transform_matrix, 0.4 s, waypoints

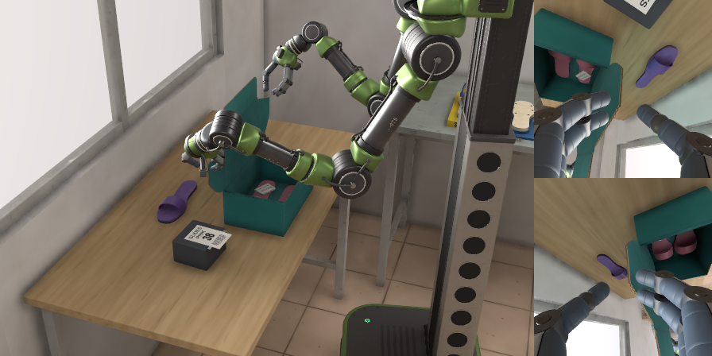R 527 -346 283, 34 51 -79, -83 55 0, 27, tips 0 -23 145, 12 22 147, -12 21 147. L 650 178 281, 7 -61 -79, 99 12 0, 28, tips 0 23 145, 12 -22 146, -12 -22 146. Base. Camera 268 1844 1255, 11 -85 -51, -99 -12 0
right matrix: -0.434 -0.832 0.345 0.527 -0.657 0.554 0.511 -0.346 -0.616 -0.005 -0.787 0.283; gripper: 0.027; thumb: 0.000 -0.023 0.145; index: 0.012 0.022 0.147; middle: -0.012 0.021 0.147
left matrix: -0.089 0.993 0.073 0.650 0.786 0.115 -0.607 0.178 -0.611 0.004 -0.791 0.281; gripper: 0.028; thumb: 0.000 0.023 0.145; index: 0.012 -0.022 0.146; middle: -0.012 -0.022 0.146
base: 0.000 0.000 0.000

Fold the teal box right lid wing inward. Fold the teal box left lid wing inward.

right matrix: -0.437 -0.832 0.341 0.530 -0.654 0.554 0.514 -0.332 -0.617 0.002 -0.787 0.264; gripper: 0.025; thumb: 0.000 -0.021 0.145; index: 0.012 0.019 0.147; middle: -0.012 0.019 0.147
left matrix: -0.086 0.994 0.071 0.649 0.784 0.111 -0.610 0.164 -0.614 0.003 -0.789 0.263; gripper: 0.027; thumb: 0.000 0.022 0.145; index: 0.012 -0.020 0.146; middle: -0.012 -0.021 0.146
